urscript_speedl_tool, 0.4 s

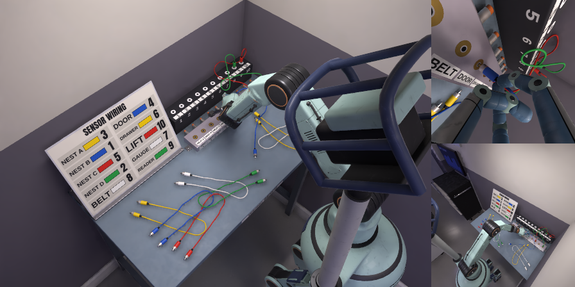R 80 1159 1094, 7 53 84, 14 -84 52, 12, tips 0 28 101, 3 -2 139, -11 -2 143. Base. Camera 1240, 0 80 60, 100 0 0

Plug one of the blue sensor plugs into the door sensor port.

speedl(in_tool([-0.002, -0.024, 0.012, 0.00, 0.00, 0.00]), a=5)
rq_move(226)
set_thumb([0.000, 0.000, 0.000])
set_index([0.000, 0.000, 0.000])
set_middle([0.000, 0.000, 0.000])
set_base([0.000, 0.000, 0.000])
